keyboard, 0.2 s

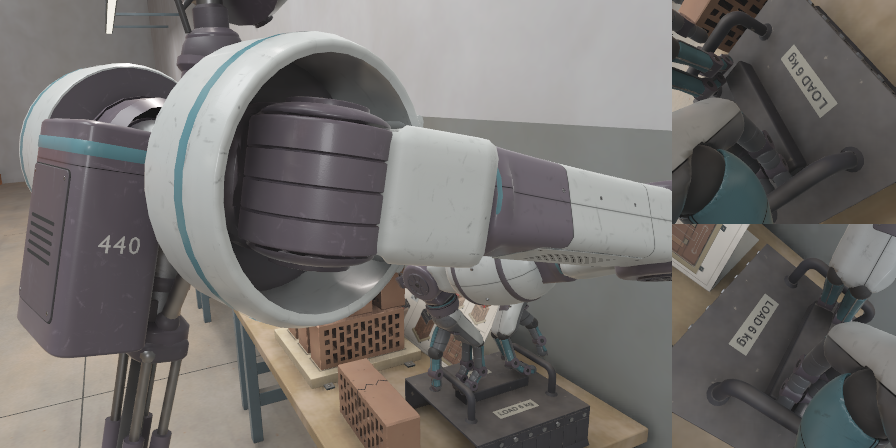R 208 606 989, -24 95 -20, 89 30 34, 35, tips 21 30 153, 30 86 155, 6 86 155. L 415 609 1078, 53 84 -12, 77 -41 49, 35, tips 21 -30 153, 29 -84 154, 6 -86 154. Base. Camera 752, -1 25 97, 100 5 0

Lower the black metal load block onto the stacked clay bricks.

R> f1 x7 thumb 0 6 0 index 0 -6 0 middle 0 -5 0 L> a1 f1 x5 thumb 0 -4 0 index 0 5 0 middle 0 5 0
